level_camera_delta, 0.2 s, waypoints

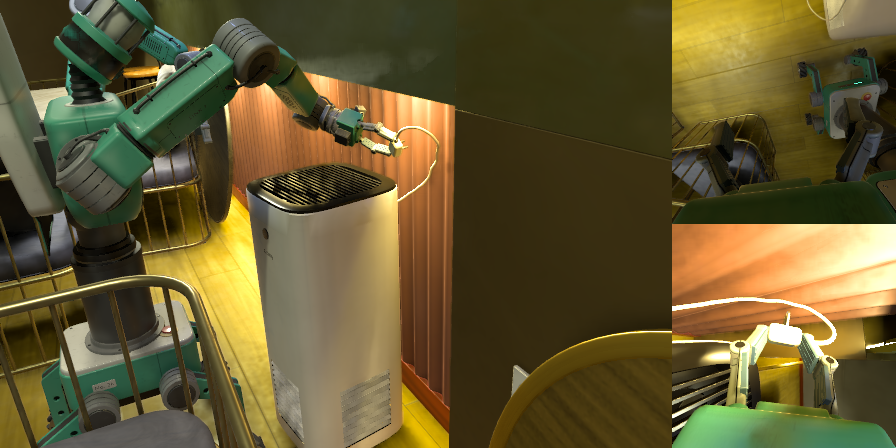R 108 324 1284, 87 34 -36, 9 -82 -56, 39. L -424 356 1611, 0 100 0, 42 0 -91, 116. Base. Camera 1156, -2 38 93, 100 6 0

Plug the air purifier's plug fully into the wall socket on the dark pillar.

R510502446499503500490 L500500500 B500500500
